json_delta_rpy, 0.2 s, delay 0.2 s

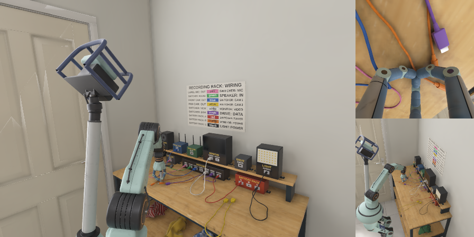R 439 385 3, 0 0 -100, -100 1 0, 1, tips 0 -6 134, 10 6 131, -4 5 134. Base. Camera -325 -543 628, 72 68 -15, 68 -73 -5

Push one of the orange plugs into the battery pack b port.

{"arm": {"grip": 0.16, "thumb": {"thumb_x": 0.0, "thumb_y": -29.0, "thumb_z": 13.0}, "index": {"index_x": 23.7, "index_y": 13.4, "index_z": 13.6}, "middle": {"middle_x": -29.0, "middle_y": 17.0, "middle_z": 15.0}}}
